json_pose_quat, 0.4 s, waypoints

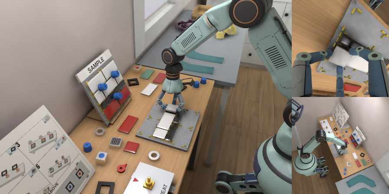R 430 -83 34, -8 12 -99, 0 99 12, 50, tips 0 -31 141, 31 15 142, -30 15 142. Base. Camera 213 735 732, 31 -73 -61, -92 -39 -1
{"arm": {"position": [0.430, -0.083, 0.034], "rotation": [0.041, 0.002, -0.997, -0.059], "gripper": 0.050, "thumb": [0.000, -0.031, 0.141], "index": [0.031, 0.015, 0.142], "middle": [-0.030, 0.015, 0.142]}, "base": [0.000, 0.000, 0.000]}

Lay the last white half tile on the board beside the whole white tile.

{"arm": {"position": [0.430, -0.083, 0.027], "rotation": [0.041, 0.002, -0.997, -0.061], "gripper": 0.036, "thumb": [0.000, -0.030, 0.141], "index": [0.022, 0.014, 0.140], "middle": [-0.021, 0.014, 0.140]}}
